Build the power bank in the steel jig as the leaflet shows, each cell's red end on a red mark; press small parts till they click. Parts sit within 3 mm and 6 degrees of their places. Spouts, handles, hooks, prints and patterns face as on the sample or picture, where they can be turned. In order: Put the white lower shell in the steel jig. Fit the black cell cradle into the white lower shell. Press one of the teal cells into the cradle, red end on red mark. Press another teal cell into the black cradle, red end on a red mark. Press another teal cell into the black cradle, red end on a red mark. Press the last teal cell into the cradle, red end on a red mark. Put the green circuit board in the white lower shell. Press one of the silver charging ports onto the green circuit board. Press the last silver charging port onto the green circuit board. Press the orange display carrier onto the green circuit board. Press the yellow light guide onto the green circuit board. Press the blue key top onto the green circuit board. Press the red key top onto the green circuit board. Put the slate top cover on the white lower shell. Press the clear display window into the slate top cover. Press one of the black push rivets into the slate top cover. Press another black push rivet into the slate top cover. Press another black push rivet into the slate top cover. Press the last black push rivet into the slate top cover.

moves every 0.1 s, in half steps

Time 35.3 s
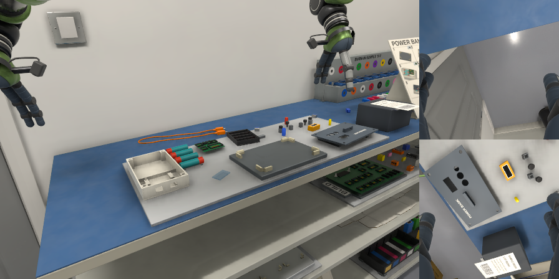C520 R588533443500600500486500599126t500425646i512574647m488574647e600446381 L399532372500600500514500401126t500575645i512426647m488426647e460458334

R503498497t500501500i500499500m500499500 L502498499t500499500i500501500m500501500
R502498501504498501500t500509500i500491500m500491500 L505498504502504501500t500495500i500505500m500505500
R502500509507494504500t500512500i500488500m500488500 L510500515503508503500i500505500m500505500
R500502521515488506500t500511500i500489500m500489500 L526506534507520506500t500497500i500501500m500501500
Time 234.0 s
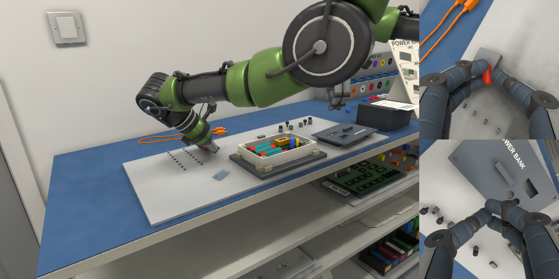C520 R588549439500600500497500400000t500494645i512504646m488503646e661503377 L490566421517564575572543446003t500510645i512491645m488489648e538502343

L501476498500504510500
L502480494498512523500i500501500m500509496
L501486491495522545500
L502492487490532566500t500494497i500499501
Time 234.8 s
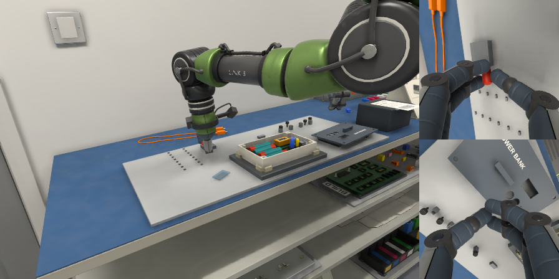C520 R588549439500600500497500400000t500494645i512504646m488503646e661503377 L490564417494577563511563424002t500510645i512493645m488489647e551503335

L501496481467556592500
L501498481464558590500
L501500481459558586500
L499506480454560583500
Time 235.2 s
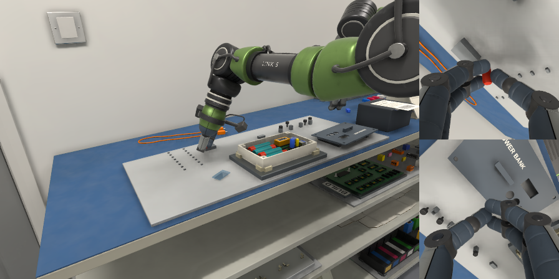C520 R588549439500600500497500400000t500494645i512504646m488503646e661503377 L490564414474582552458538418002t500510645i512493645m488489647e557503327

L499508480451558580500
L501506481450556575500
L501502484455548564500
L501498488464536548500
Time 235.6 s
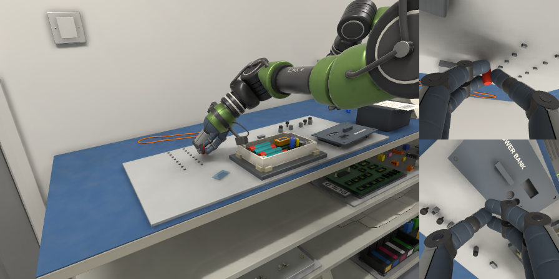C520 R588549439500600500497500400000t500494645i512504646m488503646e661503377 L489565411457580541429498430002t500510645i512493645m488489647e557503322

L500498493475522532500
L501498496
hold
hold
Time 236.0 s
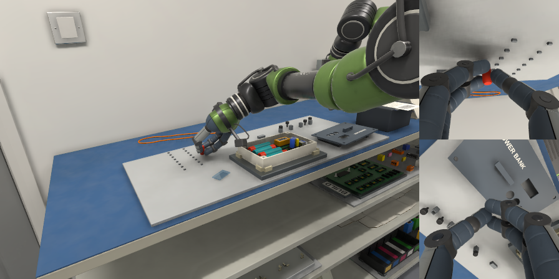C520 R588549439500600500497500400000t500494645i512504646m488503646e661503377 L489565410450578537424481438002t500510645i512493645m488489647e557503321

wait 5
L501500498
L501504496501502498500
L501508496
L501510496500502497500
L500510497
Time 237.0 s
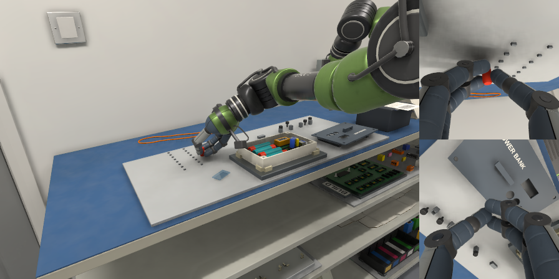C520 R588549439500600500497500400000t500494645i512504646m488503646e661503377 L489566410451578538423482439002t500510645i512493645m488489647e557503321

L501510498
L501510498
hold
L501498498
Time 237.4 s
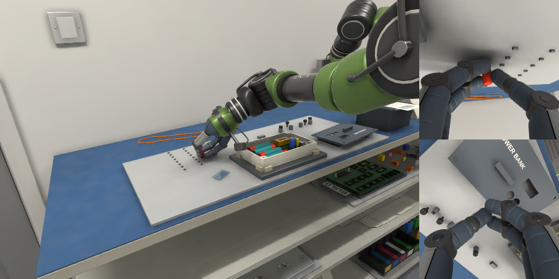C520 R588549439500600500497500400000t500494645i512504646m488503646e661503377 L489567410451579538423482439002t500510645i512493645m488489647e557503321

hold
hold
hold
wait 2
Lt500495498i500498501
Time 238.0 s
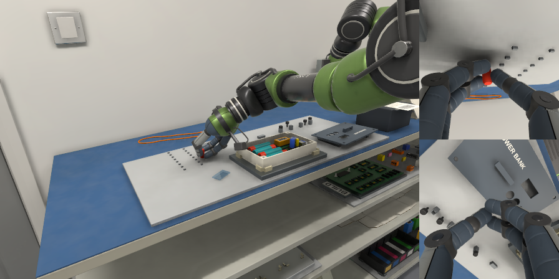C520 R588549439500600500497500400000t500494645i512504646m488503646e661503377 L489567410451579538423482439002t500510645i512493645m488489647e557503321

Lt500495499
hold
hold
hold
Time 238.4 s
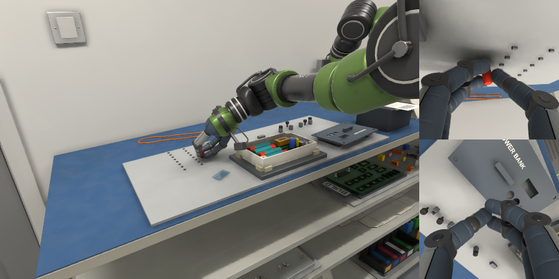C520 R588549439500600500497500400000t500494645i512504646m488503646e661503377 L489567410451579538423482439002t500510646i512493646m488489647e557503321

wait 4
Lt500496498m500508497
Lt500498499i500499500m500503499
Lt500501500m500499500
Lt500502500i500498500m500498500
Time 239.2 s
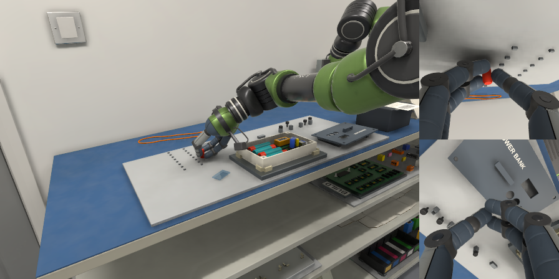C520 R588549439500600500497500400000t500494645i512504646m488503646e661503377 L489567410451579538423482439004t500511646i512493645m488487648e557503321

Lt500503500i500496500m500497500
Lt500504500i500495501m500496500
Lt500505500i500492501m500495499
Li500491502m500497500
